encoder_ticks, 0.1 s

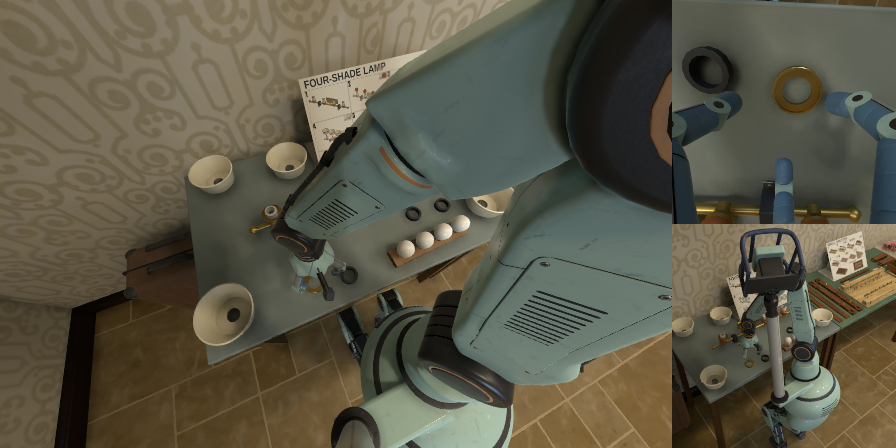R joints -37 1 141 -13 30 -15, 208 171 69, 0 -1 -100, 45 89 -1, 78, tips 0 -47 147, 40 24 147, -41 23 146. Torso joints 196. Base. Head -22 62. Camera 36 186 625, 44 -18 -88, -38 -93 0
1623,2059,3655,1897,2394,1881,78,0,-47,147,40,24,147,-41,23,146,196,0,0,2048,1797,2752

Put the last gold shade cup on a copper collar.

1594,2083,3663,1893,2366,1916,78,0,-48,146,40,24,147,-42,24,146,196,0,0,2048,1798,2752
